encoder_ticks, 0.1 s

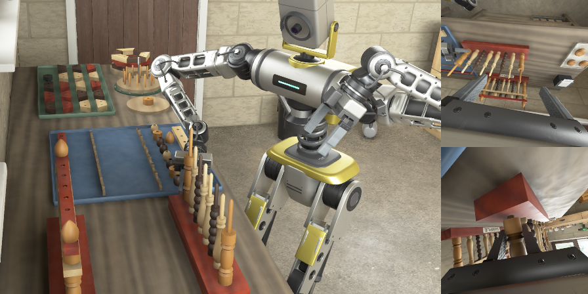R joints 44 71 -96 134 -27 -33 85, 355 -138 77, 69 53 -50, -61 79 0, 32. L joints -16 100 52 122 117 -81 4, 367 274 395, 41 -34 -85, 64 77 0, 110. Torso joints 394. Base. Camera 1392 913 918, -67 -61 -43, -69 72 6
2548,2854,952,3574,1736,1667,3020,32,1863,3188,2634,3433,3374,1126,2088,110,394,0,0,2048

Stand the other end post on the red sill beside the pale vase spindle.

2531,2846,957,3558,1715,1671,3033,0,1862,3188,2634,3433,3373,1126,2088,110,395,0,0,2048
